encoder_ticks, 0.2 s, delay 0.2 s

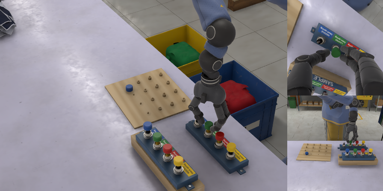R joints -30 125 24 120 -65 21 61, 618 -473 995, 0 1 -100, 19 98 1, 30, tips 0 -27 176, 15 26 178, -15 26 178. Torso joints 625. Base. Camera 1848 -162 2124, -71 -32 -62, -38 92 -4
1707,3471,2320,3408,1310,2283,2746,30,0,-27,176,15,26,178,-15,26,178,625,0,0,2048

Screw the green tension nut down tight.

1719,3495,2287,3408,1345,2287,2236,30,0,-26,177,15,26,178,-15,26,178,627,0,0,2048
